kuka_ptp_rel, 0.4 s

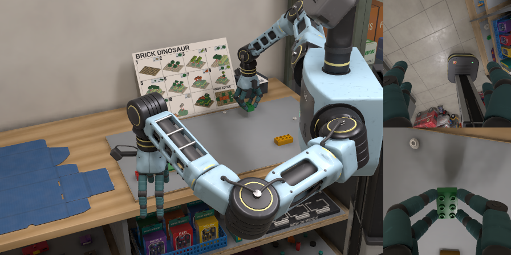R joints 25 107 -74 80 -60 48 -67, 236 -668 74, 0 -1 -100, -85 -53 0, 24, tips 19 -20 130, 19 21 131, -19 20 131, -19 -20 131. L joints 78 46 -60 97 -96 112 -43, 489 227 297, 0 0 -100, 0 -100 0, 112, tips 19 66 131, 19 -66 131, -19 -66 131, -19 66 131. Torso joints 806. Base. Camera 322 1175 1012, 7 -87 -49, -100 -6 -4

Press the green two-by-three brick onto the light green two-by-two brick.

R: PTP_REL {A1 -0.09, A2 -0.91, A3 23.40, A4 8.01, A5 -11.38, A6 18.36, A7 22.70}
R: GRIP(9.6)
L: PTP_REL {A1 0.10, A2 -0.20, A3 -0.04, A4 -0.19, A5 -0.03, A6 0.08, A7 0.02}
